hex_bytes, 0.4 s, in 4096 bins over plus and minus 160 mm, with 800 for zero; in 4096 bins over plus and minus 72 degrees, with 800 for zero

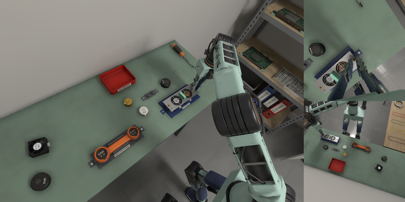R 334 666 520, 0 100 0, 97 0 22, 14. Base. Camera 722, 13 84 52, 99 -15 0

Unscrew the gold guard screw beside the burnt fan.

8018017FE8018046C2FFF800800800
